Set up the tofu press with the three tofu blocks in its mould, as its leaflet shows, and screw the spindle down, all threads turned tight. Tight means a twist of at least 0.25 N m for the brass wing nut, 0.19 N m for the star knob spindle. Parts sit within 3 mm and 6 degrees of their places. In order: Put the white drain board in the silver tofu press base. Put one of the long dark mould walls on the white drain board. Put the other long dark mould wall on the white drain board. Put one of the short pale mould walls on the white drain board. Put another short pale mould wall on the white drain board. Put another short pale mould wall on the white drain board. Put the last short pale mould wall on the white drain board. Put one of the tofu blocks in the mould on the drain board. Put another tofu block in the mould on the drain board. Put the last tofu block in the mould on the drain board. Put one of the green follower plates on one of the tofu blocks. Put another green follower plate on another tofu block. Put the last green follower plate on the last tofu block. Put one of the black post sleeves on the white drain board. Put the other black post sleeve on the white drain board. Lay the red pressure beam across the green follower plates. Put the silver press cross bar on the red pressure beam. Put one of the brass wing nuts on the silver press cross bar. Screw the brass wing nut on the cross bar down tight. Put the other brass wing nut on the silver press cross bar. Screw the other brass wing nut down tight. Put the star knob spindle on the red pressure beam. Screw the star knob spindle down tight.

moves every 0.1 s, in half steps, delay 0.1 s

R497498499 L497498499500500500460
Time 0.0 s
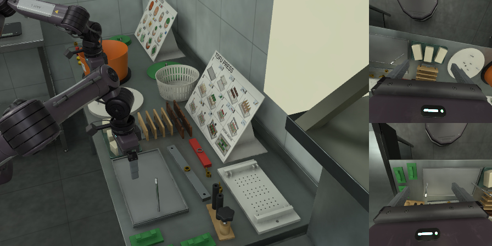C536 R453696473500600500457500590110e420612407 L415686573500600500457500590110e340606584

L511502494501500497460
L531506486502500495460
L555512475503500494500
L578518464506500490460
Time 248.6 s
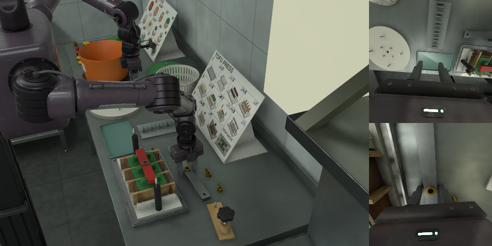C536 R497751524500600500591500542044e481632470 L446697593500600499535500406040e383601622

hold
hold
hold
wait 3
R498482496
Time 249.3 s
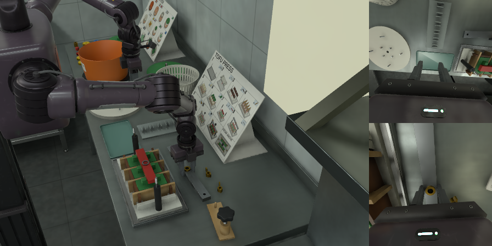C536 R497751524500600499591500542032e481632470 L446697593500600499535500406040e383601622

R495460496
R492434493
R483414489500502500500
R474400485
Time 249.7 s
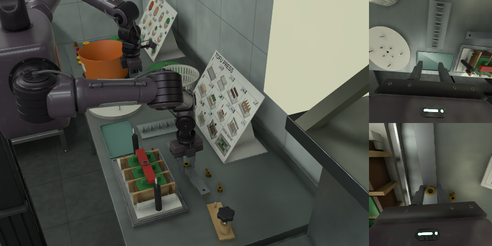C536 R495741524500600500591500542032e484623465 L446697593500600499535500406040e383601622

R464396481500502500500
R456398478501502502500
R448404476501504502500
R434422467
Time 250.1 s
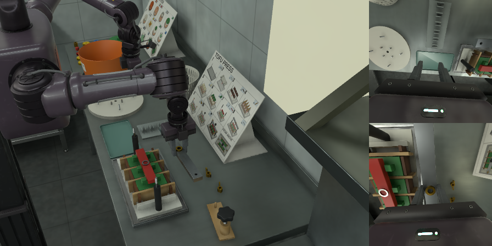C536 R487719520500600500592500540032e485610454 L446697593500600499535500406040e383601622

R421438459500504500500
R413452456500506500500
R411460457498506501500
R428474464498504501500
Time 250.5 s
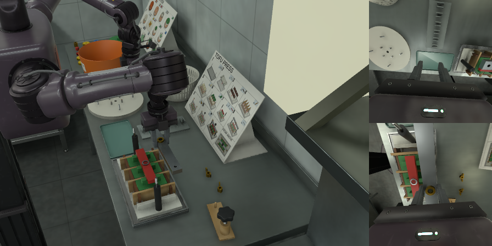C536 R470707512500600500593499536032e485604446 L446697593500600499535500406040e383601622

R451490477501502502500 L499498498
R474504487501502502500
R492514493
R498514496
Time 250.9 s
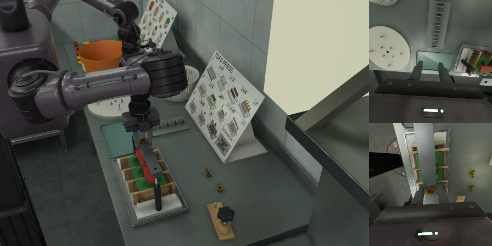C536 R461706507500600500594500534032e485605445 L446697593500600499535500406040e383601622

R499510498
hold
R496498497
hold
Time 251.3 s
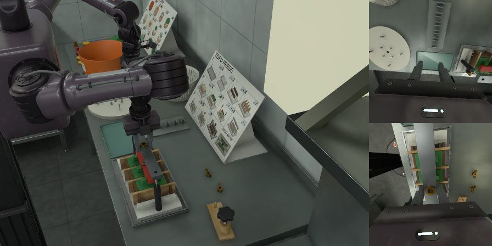C536 R461708507500600500594500534032e485607446 L446697593500600499535500406040e383601622

hold
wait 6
R498498496
hold
R498502496
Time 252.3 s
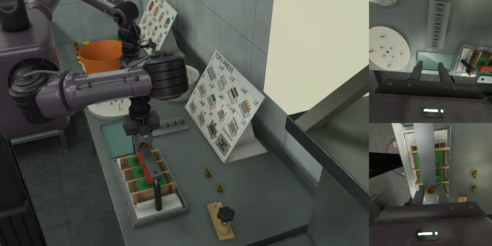C536 R461709507500600500594500534032e485607446 L446697593500600499535500406040e383601622

R498506496
R498508496
R498506496
R498506496
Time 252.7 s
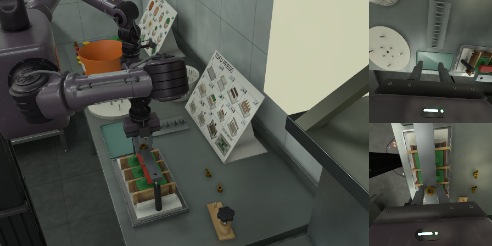C536 R461711507500600500594500534032e486608446 L446697593500600499535500406040e383601622

R499506498
R499506498
R498506496
R498508496
